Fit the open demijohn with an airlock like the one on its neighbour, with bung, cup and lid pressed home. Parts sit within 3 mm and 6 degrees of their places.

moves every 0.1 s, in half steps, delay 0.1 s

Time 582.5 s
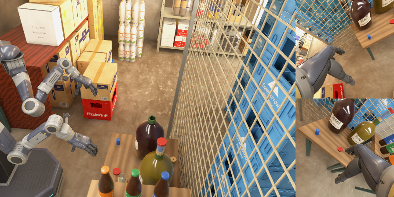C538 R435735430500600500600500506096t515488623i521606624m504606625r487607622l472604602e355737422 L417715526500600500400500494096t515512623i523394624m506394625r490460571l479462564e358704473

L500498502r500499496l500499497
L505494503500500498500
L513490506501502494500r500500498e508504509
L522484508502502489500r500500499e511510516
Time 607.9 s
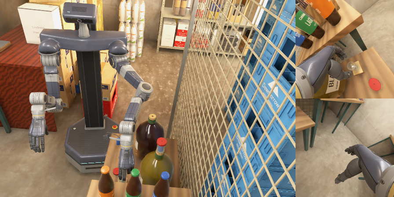C538 R379735441500600500514500401096t515488623i521606624m504606625r487607622l472604602e365738520 L488746408500600500494500600051t515486624i523420625m506420626r490460566l479461560e509689510

L498532502
L500540502
L500538502t500496500i500504500m500505500
L498532502t500495500i500505500
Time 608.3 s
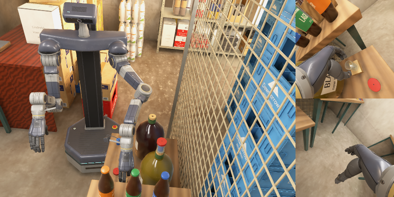C538 R379735441500600500514500401096t515488623i521606624m504606625r487607622l472604602e365738520 L488752408500600500494500600051t515486624i523420625m506420626r490460566l479461560e508692510

L498522502t500495500i500505500m500506500
L498510502t500496500i500505500m500506500
Lt500496500i500505500m500506500
L500498502t500496500i500505500m500506500
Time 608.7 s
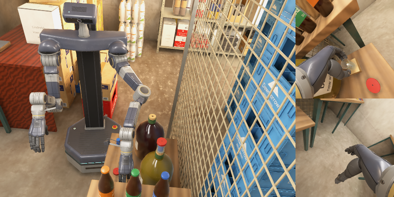C538 R379735441500600500514500401096t515488623i521606624m504606625r487607622l472604602e365738520 L488758408500600500494500600039t515481624i523426625m506428626r490460566l479461560e506695510

Lt500496500i500505500m500506500
Lt500501500i500505500m500500499
Lt500495499i500502499m500503498
Lt501483496i499506498m500508497r500500498l500500498
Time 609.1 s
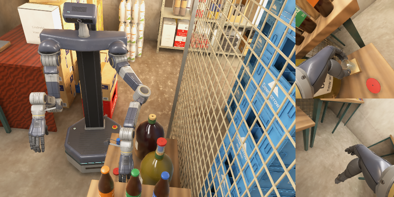C538 R379735441500600500514500401096t515488623i521606624m504606625r487607622l472604602e365738520 L488758408500600500494500600033t515480625i524431626m506432626r490460566l479461560e506695510

Lt502473493i499510497m500512496r500500497
Lt502479495i499508498m500510497r500500497l501500497
Li499509498r500500497
L498494502t502481495r500500497l501499497
